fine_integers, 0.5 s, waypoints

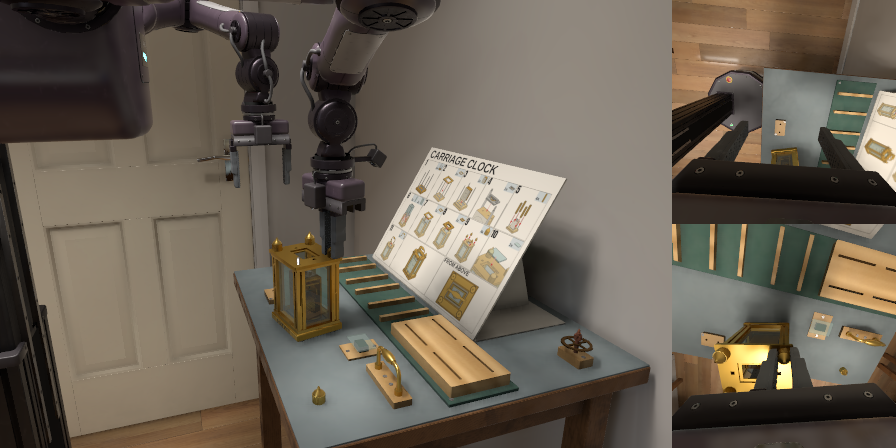R 399 -29 149, 0 0 -100, 32 -95 0, 15. L 330 230 222, 0 0 -100, 100 1 0, 91. Base. Camera 168 -739 411, 30 91 -28, 95 -32 0
39866,-2879,14935,-30969,-5044,8,1546,33048,23018,22179,-22112,-22316,44,9148,0,0,0

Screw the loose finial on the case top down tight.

39929,-2850,14945,-27845,-14477,65,2732,33059,23033,22162,-21983,-22452,85,9148,-10,-7,1
